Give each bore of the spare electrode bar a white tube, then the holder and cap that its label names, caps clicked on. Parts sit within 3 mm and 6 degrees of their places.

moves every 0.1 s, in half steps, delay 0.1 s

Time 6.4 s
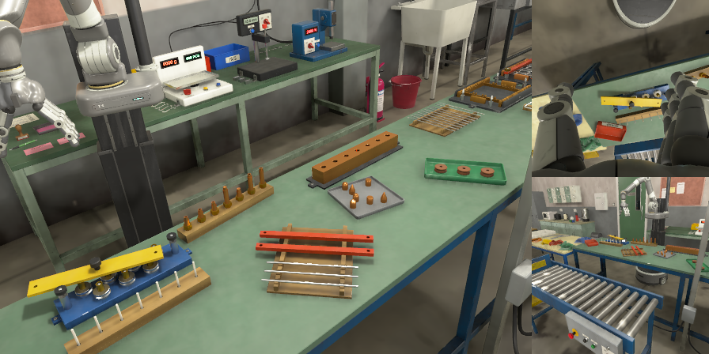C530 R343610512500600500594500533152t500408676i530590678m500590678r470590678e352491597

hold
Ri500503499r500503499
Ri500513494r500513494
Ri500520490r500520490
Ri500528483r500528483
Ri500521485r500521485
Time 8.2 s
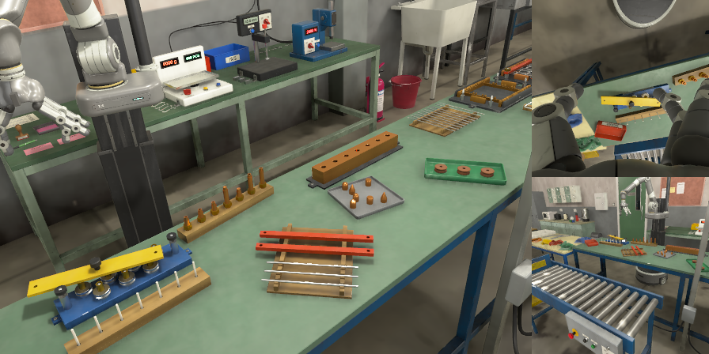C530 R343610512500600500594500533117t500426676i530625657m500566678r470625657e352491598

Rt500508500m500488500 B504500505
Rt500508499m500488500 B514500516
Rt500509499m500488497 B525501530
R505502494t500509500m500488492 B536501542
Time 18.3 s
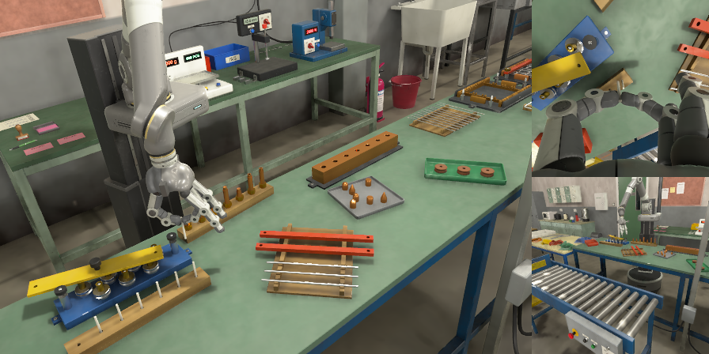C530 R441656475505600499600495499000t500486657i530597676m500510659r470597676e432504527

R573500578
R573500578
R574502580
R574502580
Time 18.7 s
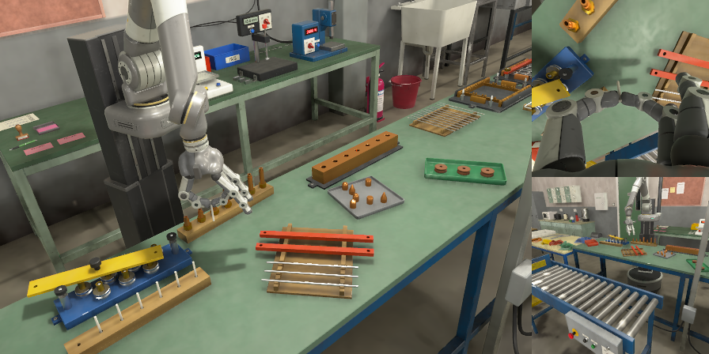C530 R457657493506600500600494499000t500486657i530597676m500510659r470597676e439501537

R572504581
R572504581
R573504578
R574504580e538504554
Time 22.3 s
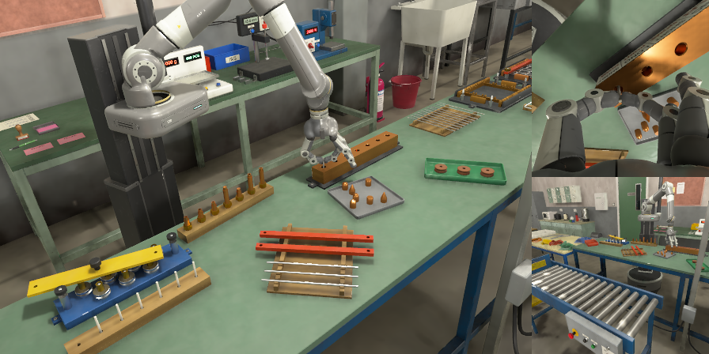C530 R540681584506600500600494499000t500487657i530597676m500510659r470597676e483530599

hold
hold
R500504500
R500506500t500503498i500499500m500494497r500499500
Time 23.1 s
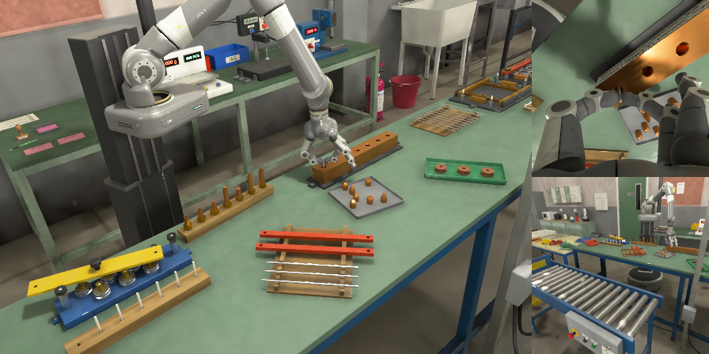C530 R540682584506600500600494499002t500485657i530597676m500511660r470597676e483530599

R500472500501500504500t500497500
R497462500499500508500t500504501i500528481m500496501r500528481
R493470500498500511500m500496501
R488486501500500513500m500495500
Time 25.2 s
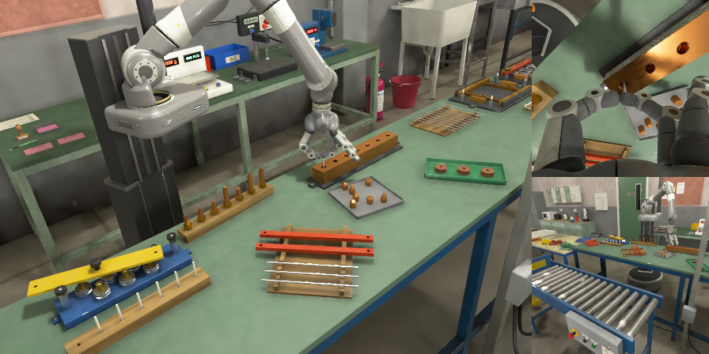C530 R538676584498600500600502499000t500487657i530616664m500508659r470616664e481529601

R488484487t500493501i500507494m500510501r500507494e492488499
R476496471i500507494r500507494
R459500451i500503497r500503497
R443500433
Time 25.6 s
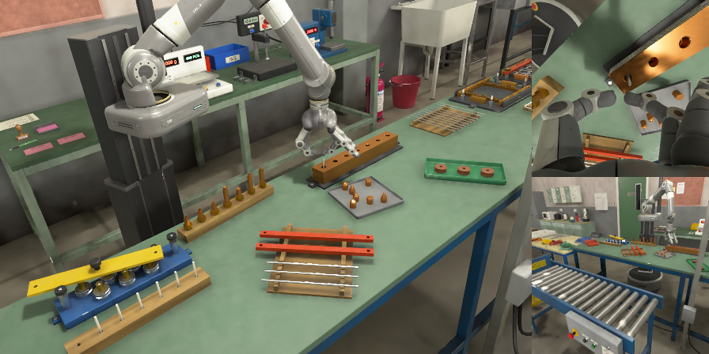C530 R535672581498600500600502499013t500481658i530622659m500517660r470622659e479525600

R433500423
R432500421
R433500423500500500500t500501500m500499500
R432500421e487478442
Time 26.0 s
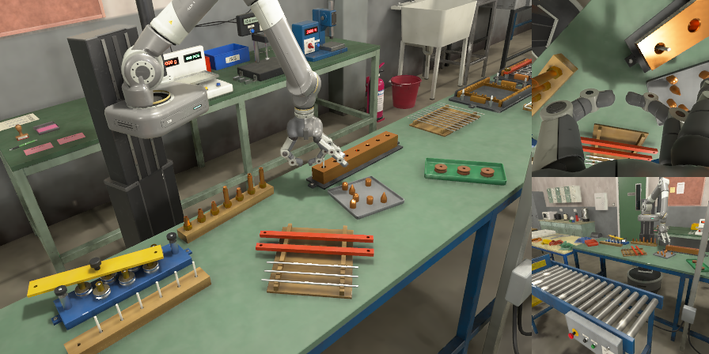C530 R521672565498600500600502499016t500479658i530624657m500518660r470624657e477519588

R431500420500500500500e486480441
R432502421e484482432
R432502421500500500500e482484429
R432500421e477486428
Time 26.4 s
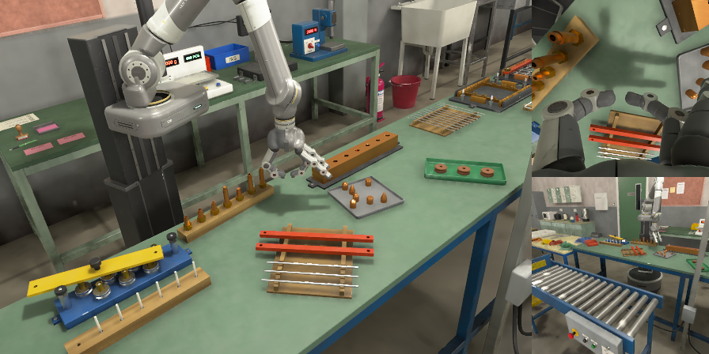C530 R506673547499600500600501499014t500480658i530624657m500518660r470624657e473514573

R429500421499500498500e474488427
R432500421e473490426
R432500421e469492424
R432502421502502499500e465496426
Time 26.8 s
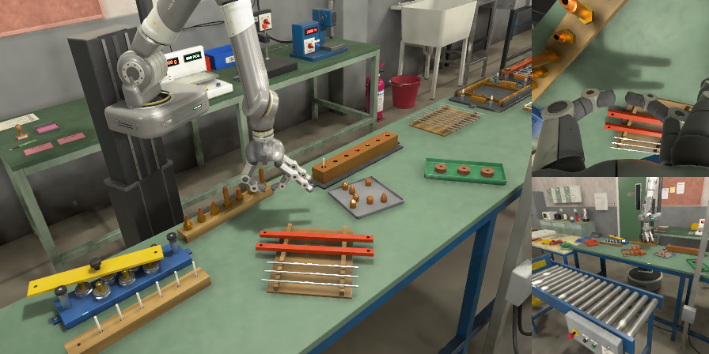C530 R492673532500600500600500500014t500480658i530624657m500518660r470624657e467511556

R432502421e460498430
R430500422499500498500e456498430
R430500422
R432502421
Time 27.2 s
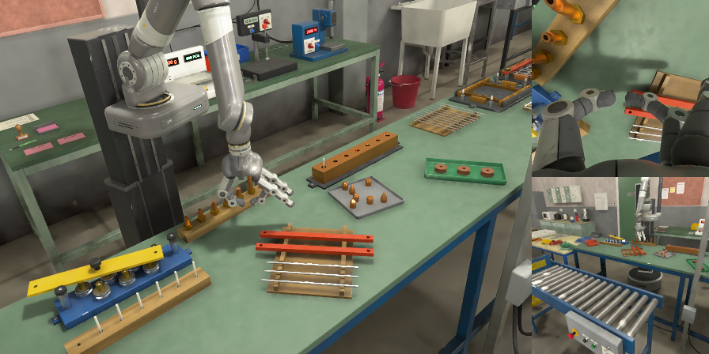C530 R477673514501600500600499499014t500480658i530624657m500518660r470624657e458510539

R432502421500500500500
R432500421500500497500
R430500422
R429502421
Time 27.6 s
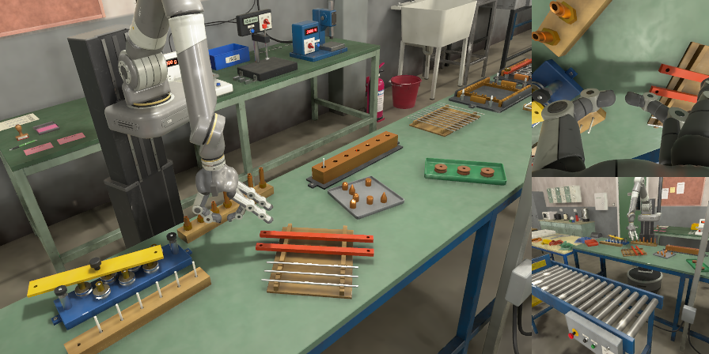C530 R459673494503600500600497500014t500480658i530624657m500518660r470624657e445511525

R430502422
R431502424e456514460
R430502422499500498500e455514463
R430502422
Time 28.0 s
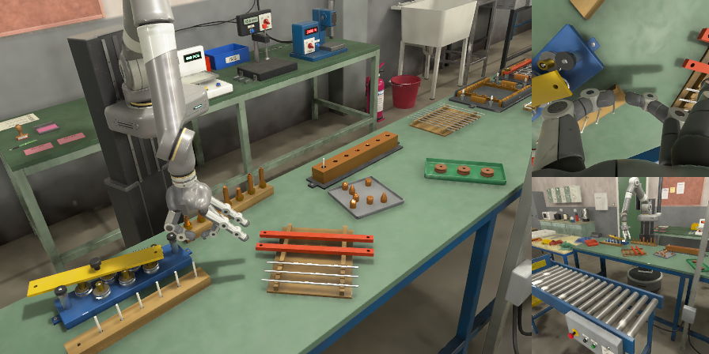C530 R443674477503600500600497500014t500480658i530624657m500518660r470624657e434513515

R430502422499502498500
R430502422
R430502422499500498500
R430502422
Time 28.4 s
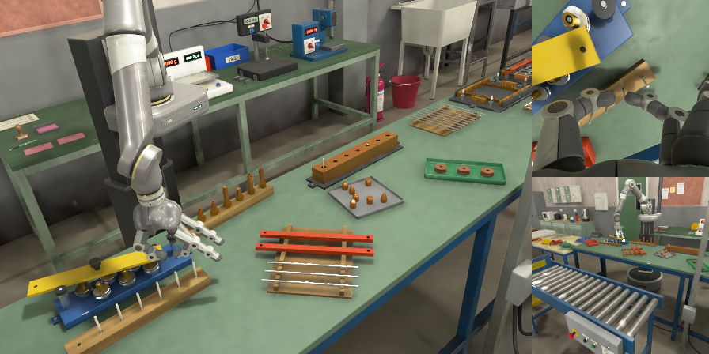C530 R427674460504600500600496499014t500480658i530624657m500518660r470624657e423518506

R430502422
R430502422e465534466
R430504422499500498500e466536468
R431504424
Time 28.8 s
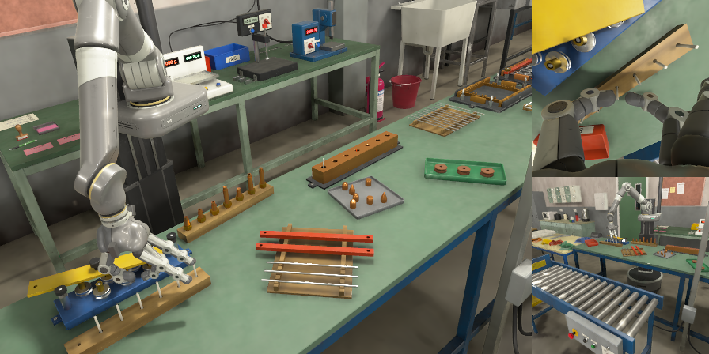C530 R412675442505600500600495499014t500480658i530624657m500518660r470624657e414525498

R434504427
R441506434
R457508452
R472506469
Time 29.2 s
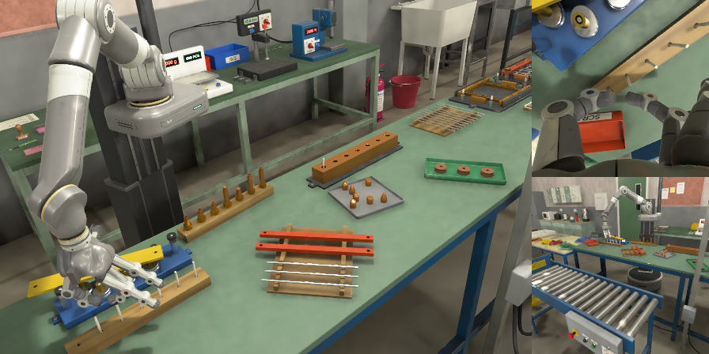C530 R397676426506600500600494500014t500480658i530624657m500518660r470624657e406534492

R487502485
R498500497
hold
hold
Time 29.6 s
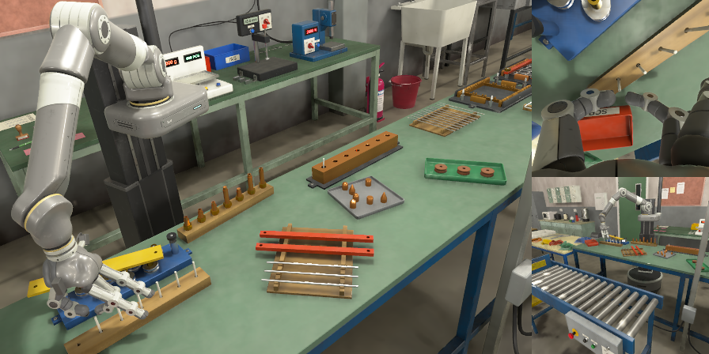C530 R393677422506600500600494500014t500480658i530624657m500518660r470624657e403537490

R501514502
R501528502
R501534502
R501528502t500504500m500496500
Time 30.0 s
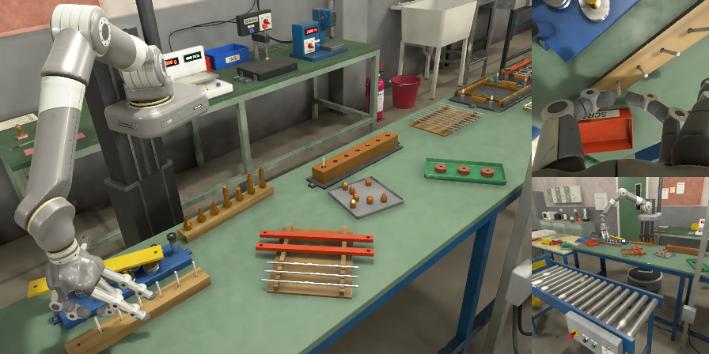C530 R393679422506600500600494500014t500480658i530624657m500518660r470624657e403539489

R501518502t500505500m500495500
Rm500495500
Rt500504500m500495500
Rt500504500m500495500
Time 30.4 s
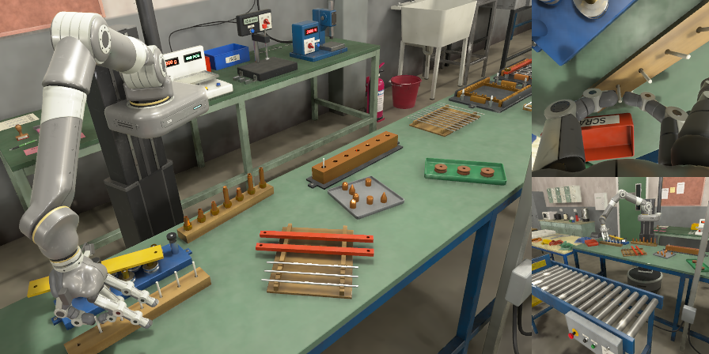C530 R393684422506600500600494500006t500484658i530624657m500513660r470624657e403542487

Rt500504500m500495500
Rt500500499i500499501m500497498r500499501
Rt500502497i500493506m500494495r500493506
Rt500504496m500491494
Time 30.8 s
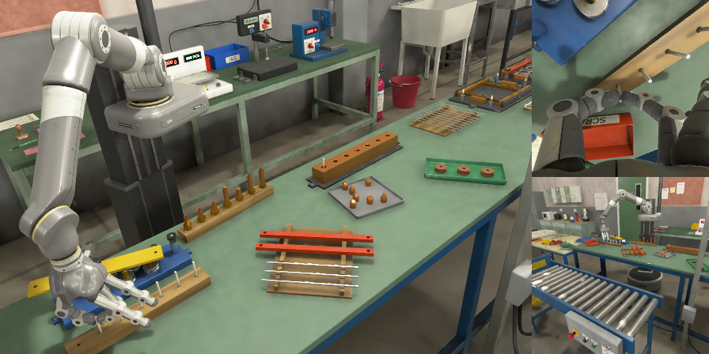C530 R393684422506600500600494500001t500486659i530624657m500511661r470624657e403542488

Ri500492506r500492506
R500494500t500505497i500492506r500492506
R500486500i500492506m500492496r500492506
R498482501t500505498i500492505r500492505
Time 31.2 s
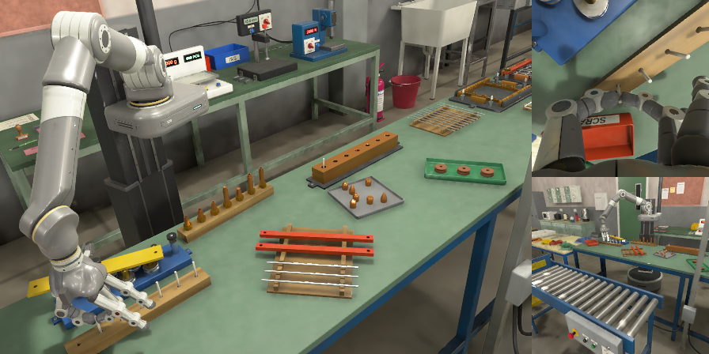C530 R393684422506600500600494500000t500486657i530615665m500510659r470615665e403542488

R498482501i500492505r500492505
R500482500i500492505r500492505
R502482499i500492505r500492505
R500482500i500492504r500492504
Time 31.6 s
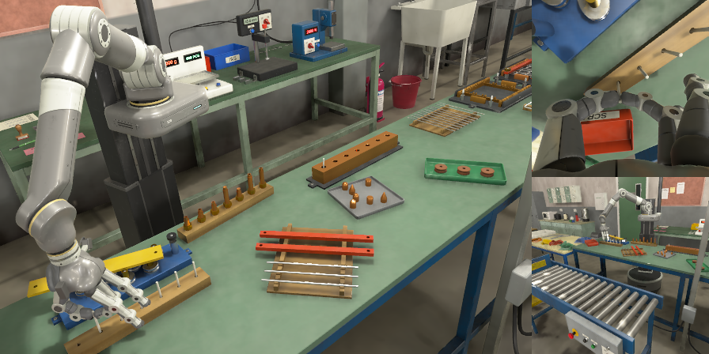C530 R393680422506600500600494500000t500487657i530605671m500510659r470605671e403539489

R500482500
R500482500
R500482500i500496501r500496501
R501482502
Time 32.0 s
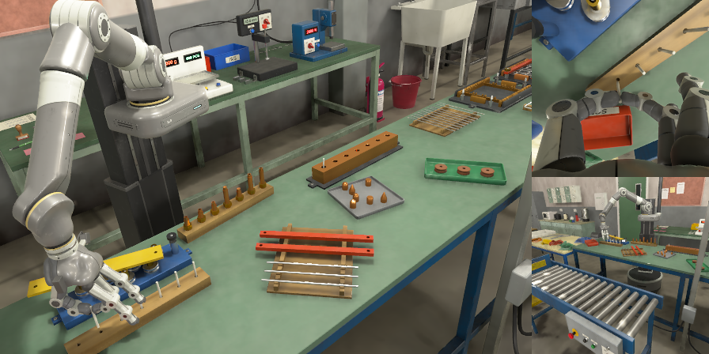C530 R393676422506600500600494500000t500487657i530597675m500510659r470597675e403536490

R501480502
R501478502
R506472505
R522462523
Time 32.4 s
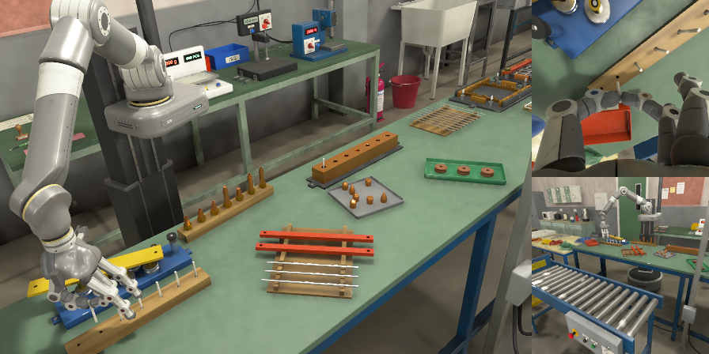C530 R393671422506600500600494500000t500487657i530594676m500510659r470594676e404533492

R539454543
R555456561
R565464571e540444547
R569472573e541450549
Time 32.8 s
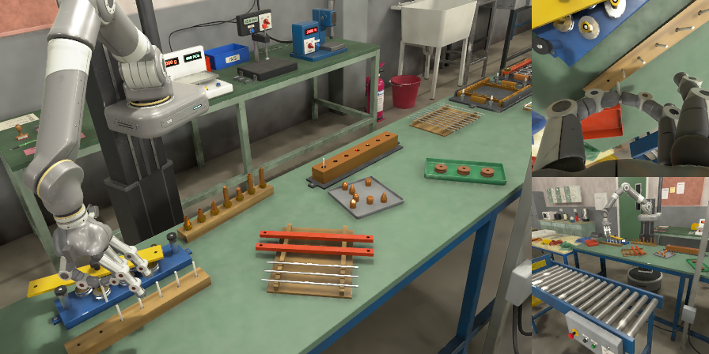C530 R400663429506600499600494500000t500487657i530594676m500510659r470594676e408522500

R569478576e536454548
R570482578e533458548
R570484578e533462548
R571488579e533468548
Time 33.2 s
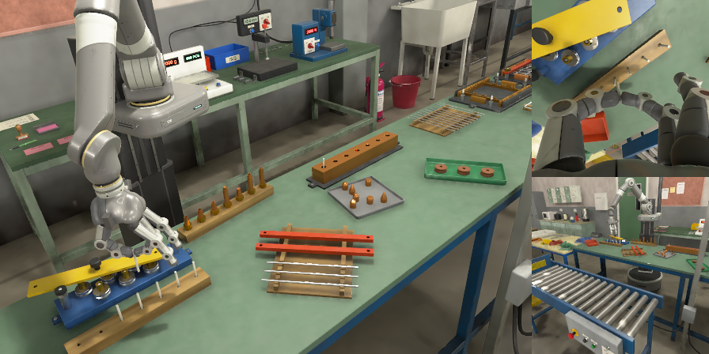C530 R417657448506600499600494500000t500487657i530594676m500510659r470594676e416511511

R573490578e532470546
R571490577e529474546
R571492577e529476546
R571494579e529478546
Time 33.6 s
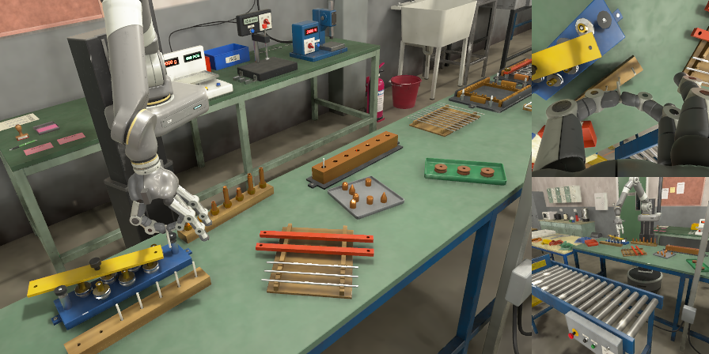C530 R433654465506600499600494499000t500487657i530594676m500510659r470594676e424504522

R571494579e529480546
R571494577502500499500e528484544
R571496577
R573498578
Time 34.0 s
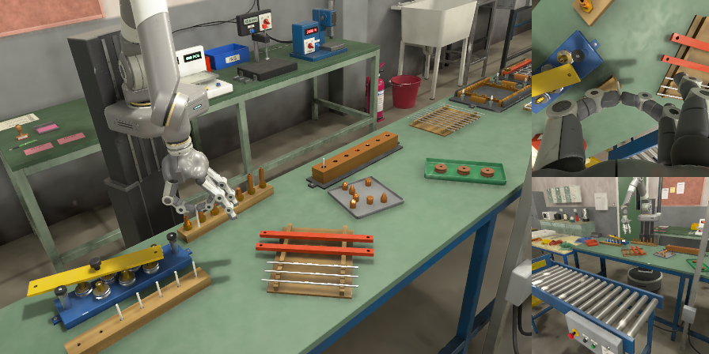C530 R449653483506600499600494499000t500487657i530594676m500510659r470594676e430500533

R571498579
R571498579
R571498577
R571500577
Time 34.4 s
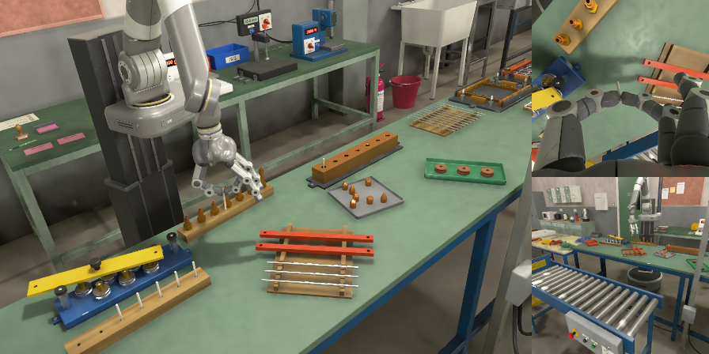C530 R466652500506600500600494499000t500487657i530594676m500510659r470594676e437497543

R570502578
R571502579
R571502579
R573502578
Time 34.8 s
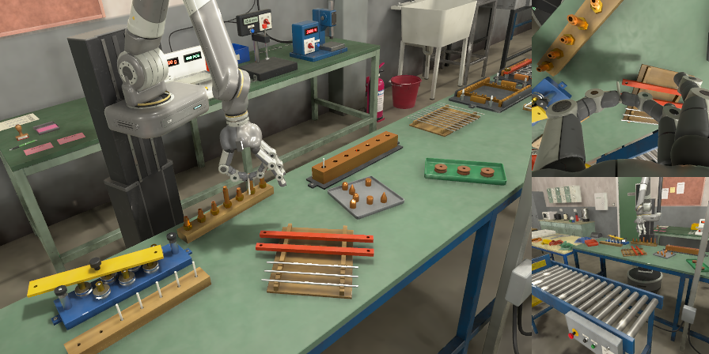C530 R482653518506600500600494499000t500487657i530594676m500510659r470594676e444497552

R571504577
R571504577
R571504579e537514550
R571506579
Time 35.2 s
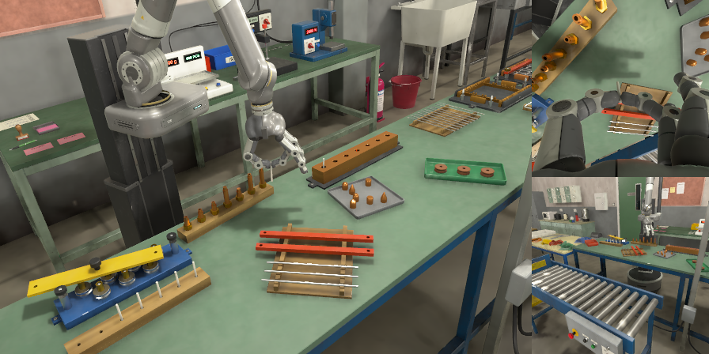C530 R498654535506600500600494499000t500487657i530594676m500510659r470594676e452499562

R573508578
R571508577
R570508575
R570510578
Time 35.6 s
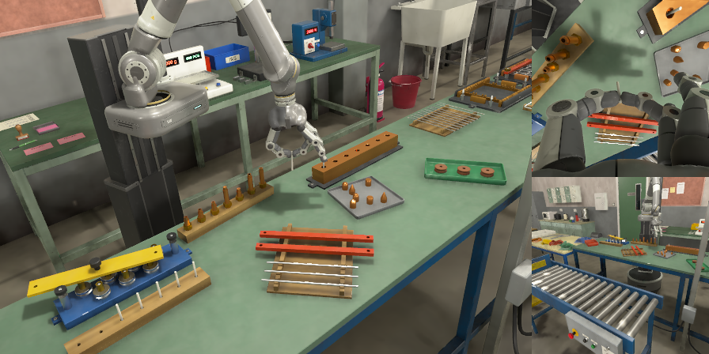C530 R514655553506600500600494499000t500487657i530594676m500510659r470594676e460503573

R570512578
R571514577
R571516577
R569520576
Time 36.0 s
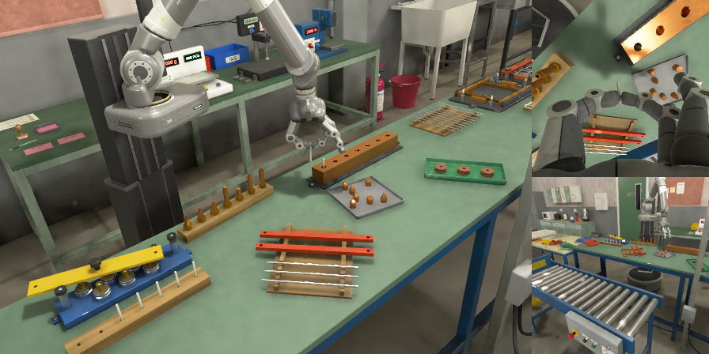C530 R530658570506600500600494499000t500487657i530594676m500510659r470594676e468510583

R567522574
R564528570
R557532560
R538532541
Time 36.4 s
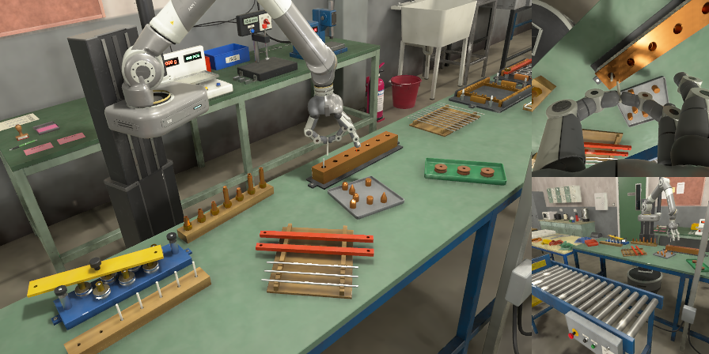C530 R546663587505600500600495499000t500487657i530594676m500510659r470594676e477520592

R519528523e517530523
R508516507e507516512
Re501502502
hold
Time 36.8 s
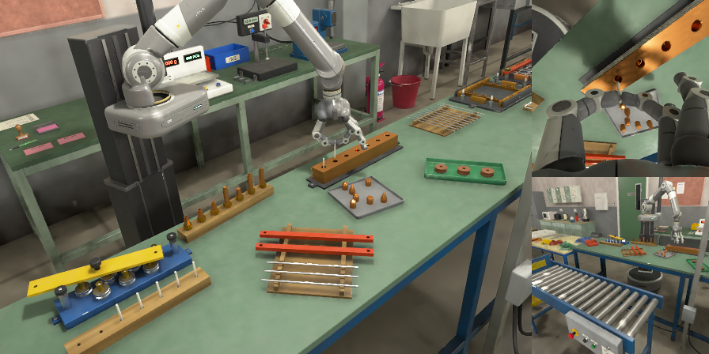C530 R552669593506600500600494499000t500487657i530594676m500510659r470594676e481527597

hold
R498512501502500499500
R498524501502500496500
R497536500
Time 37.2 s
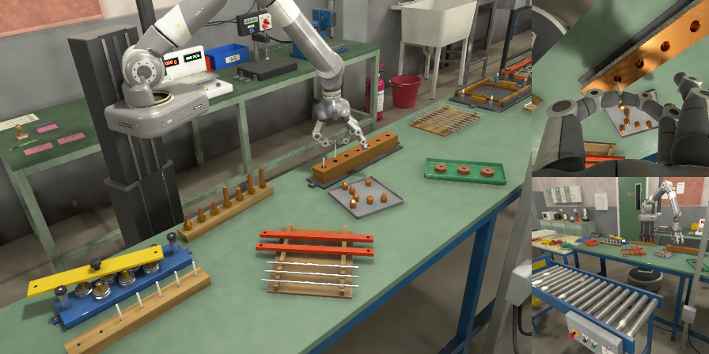C530 R551670593506600500600494499000t500487657i530594676m500510659r470594676e481527597

R499540498
R500536500
R500528500
R500520500
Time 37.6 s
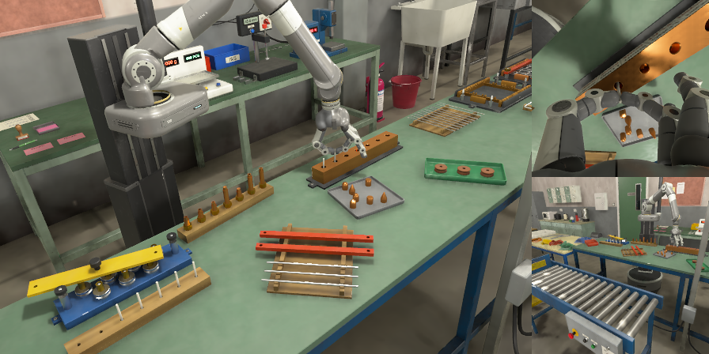C530 R551678593507600501600493499000t500487657i530594676m500510659r470594676e485532596

R499516498
R500510500
Rt500503499m500493497
Rt500501499m500498499
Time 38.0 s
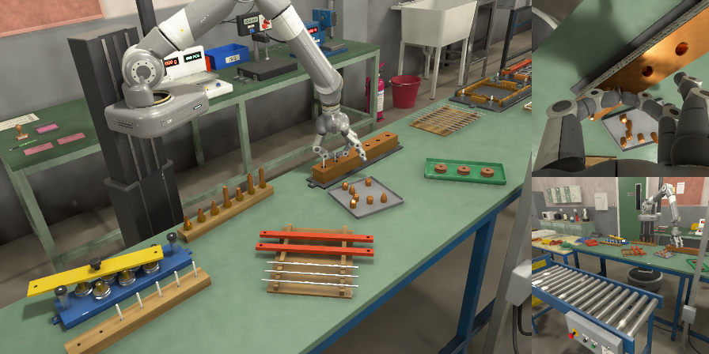C530 R551682593508600501600492499000t500487657i530594676m500510659r470594676e486534596

R499500498t500499500m500501500
R499494498t500498500m500502500
R500486500t500497500m500503500
R500470500501500504500t500497500
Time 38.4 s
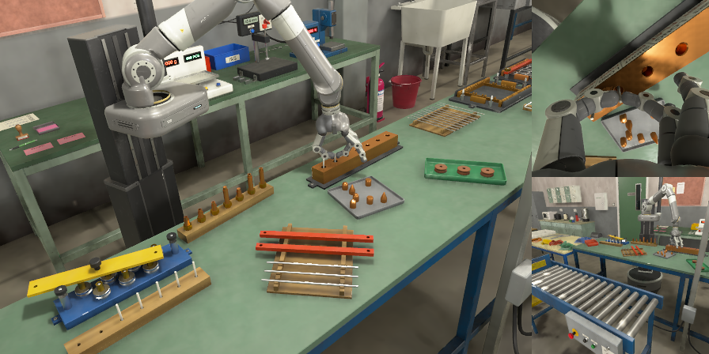C530 R551682593508600501600492499002t500486657i530594676m500511660r470594676e486534596

R500460500499500508500t500504500i500531481m500496500r500531481
R493470500498500514500
R487486500499500516500
R492498499t500504500m500496500
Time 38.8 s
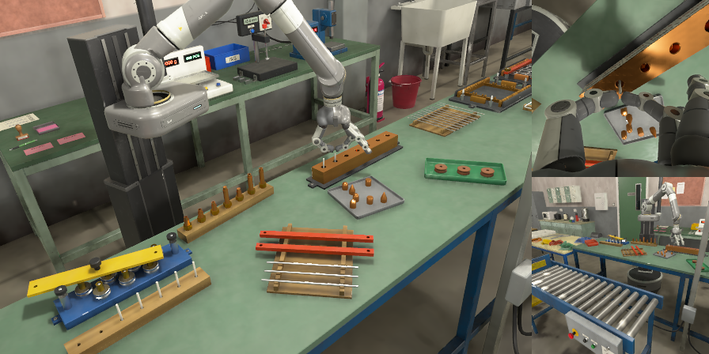C530 R550675593502600500600498499001t500486657i530618663m500510660r470618663e484531597

R497504500500500503500t500499500m500499500
R500510500t500501499i500499500m500496498r500499500
R502518499t500502499i500494505r500494505
R502522499i500494505m500495498r500494505
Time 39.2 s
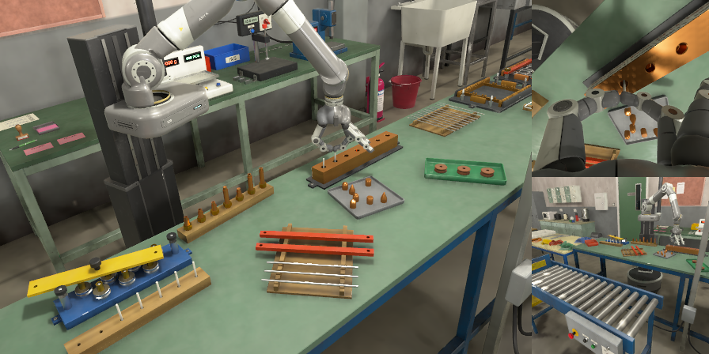C530 R549675593498600500600502500000t500487658i530624658m500508660r470624658e485533597

R502520499i500492506m500497499r500492506
R500516500i500493506r500493506
R497516500t500501499i500494505m500500501r500494505
Rt500501500i500496503r500496503
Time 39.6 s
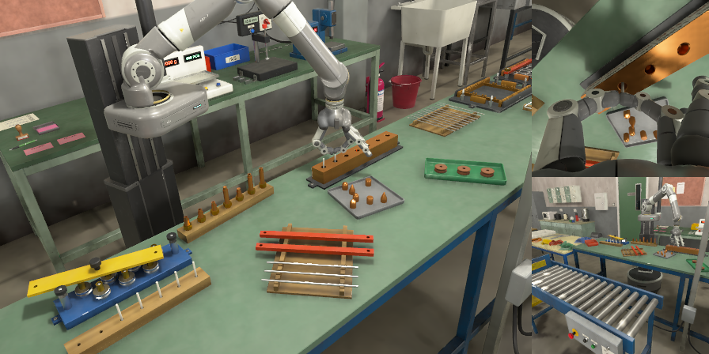C530 R550678593498600500600502500000t500488657i530616664m500506657r470616664e486535597

Rt500501500i500502499r500502499
R497512500t500500501i500503498m500501502r500503498
R494504499t500500501i500501499r500501499
R494496499t500499500i500500499r500500499
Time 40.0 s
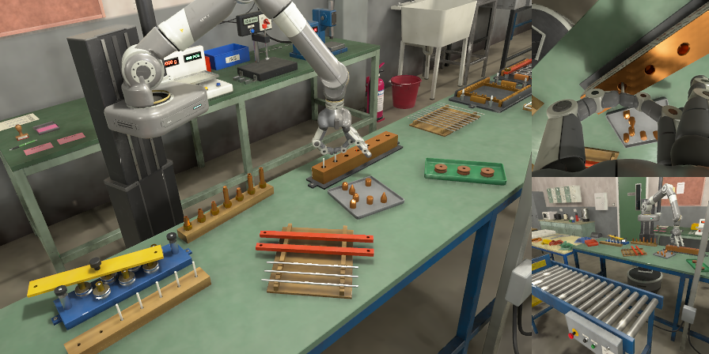C530 R550678593498600500600502500000t500487657i530615665m500507656r470615665e486535597

R496488498i500501499r500501499
R497482500i500501500r500501500
R500478500t500499500i500502499m500502501r500502499
R498478497t500495500i500506495m500507501r500506495
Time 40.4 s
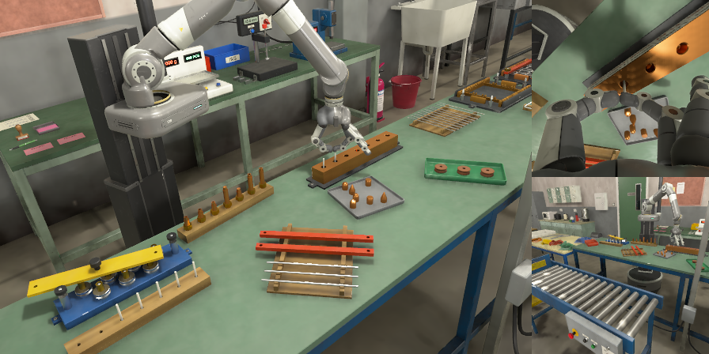C530 R549675593498600500600502500000t500486657i530616665m500508659r470616665e485533597

R488486487t500493501i500509493m500510502r500509493
R474494472i500508493m500508501r500508493
R456500450
R441500434
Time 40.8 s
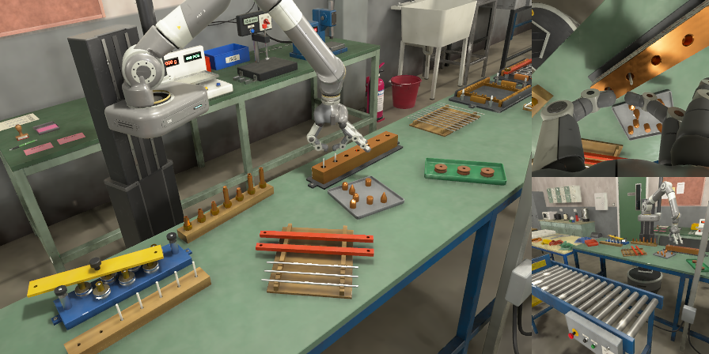C530 R545672589498600500600502500013t500480658i530623658m500517660r470623658e483529595

R433500423i500503497r500503497
R430500422t500501500m500499500r500503497
R430500422500500500500t500501500
R429500421
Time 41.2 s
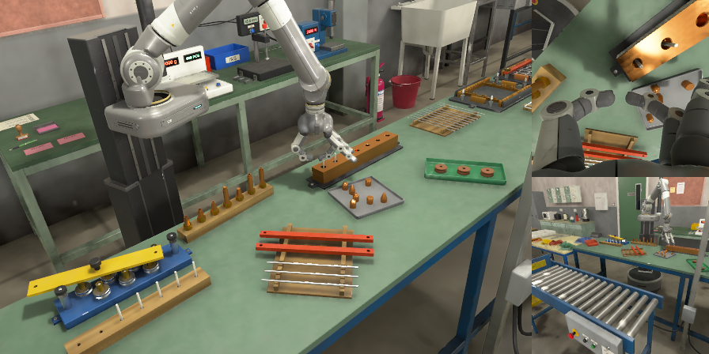C530 R532672574498600500600502500015t500480658i530622659m500518660r470622659e479521585

R429500421500500500500
R430500422
R430502422500502500500
R431502420499502498500
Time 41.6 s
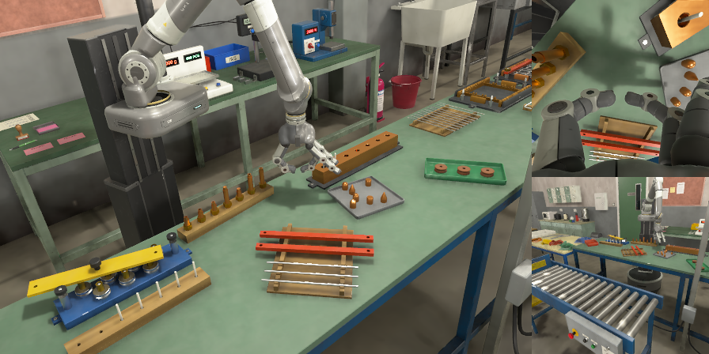C530 R514673554499600500600501500013t500480658i530622659m500517660r470622659e474516572

R431500420
R429500421500500500500
R430502422e472490439
R430502422500500500500e468492439
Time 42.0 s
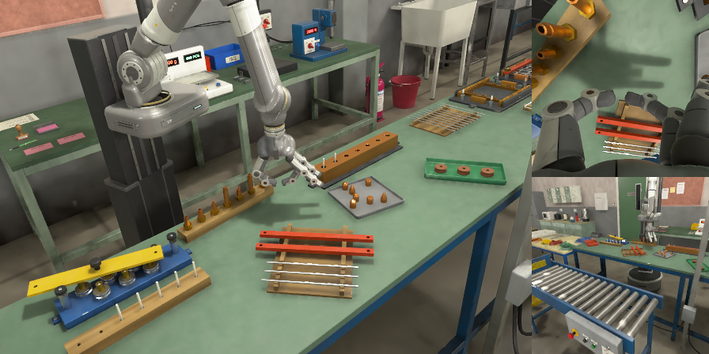C530 R498673537500600500600500499013t500480658i530622659m500517660r470622659e468512557

R429500421499500498500e461492434
R429500421e458494434
R430502422e457498435
R432502421502500499500e454500434
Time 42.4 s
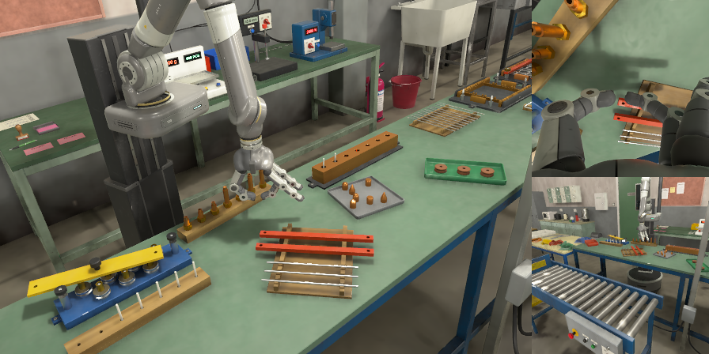C530 R483673519501600500600499499013t500480658i530622659m500517660r470622659e460510542

R430500422e449500438
R430500422499500498500
R429502421
R430502422
